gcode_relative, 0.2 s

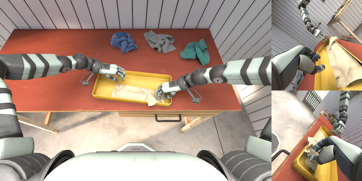R 398 -139 917, -8 14 -99, 12 98 13, 21, tips 13 23 104, 18 56 105, 4 56 106, -11 56 102. L 484 84 951, 0 -43 -90, 1 90 -43, 23, tips 13 -21 104, 17 -56 105, 4 -57 105, -10 -57 102. Base. Head 0 62. Camera 119 0 1515, 47 0 -88, 0 -100 0

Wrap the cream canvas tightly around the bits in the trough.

T1 G91 G1 X17.0 Y-7.6 Z13.2 A0.3 B-0.9 C-0.3 S20.5
T2 G91 G1 X0.0 Y0.0 Z0.0 A0.0 B0.0 C0.0 S22.5
